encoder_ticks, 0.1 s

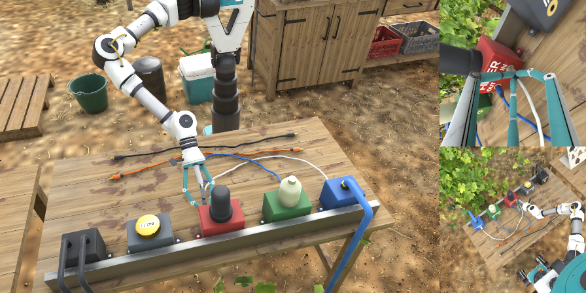R joints 85 53 -122 98 7 -35 -80, 752 -269 816, 77 7 -64, -63 -5 -77, 8, tips 0 -3 194, 8 11 198, -11 9 199. Torso joints 332. Base. Camera 1381 -362 1705, -70 16 -69, 24 97 -1
3018,2654,661,3160,2124,1649,1138,8,0,-3,194,8,11,198,-11,9,199,332,0,0,2048

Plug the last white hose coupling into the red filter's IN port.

3011,2647,671,3144,2112,1651,1146,6,0,0,193,-12,-6,189,12,-7,189,332,0,0,2048
